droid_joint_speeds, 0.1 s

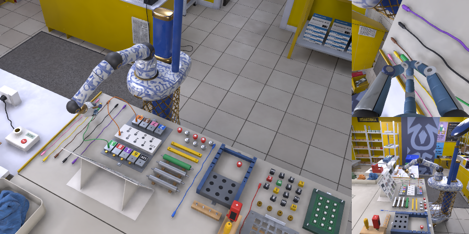R joints -1 62 -20 71 5 90 -22, 461 -118 899, -67 -5 -74, 74 5 -67, 0, tips 0 -6 148, 5 4 149, -7 3 149. Torso joints 573. Base. Camera 1536 928 2382, -62 -29 -72, -46 88 4

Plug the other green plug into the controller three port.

[0.00, 0.00, 0.00, 0.00, 0.00, 0.00, 0.00, 0.92, 0.000, 0.000, 0.000, 0.000, 0.000, 0.000, 0.000, 0.000, 0.000, 0.000, 0.000, 0.000, 0.00]
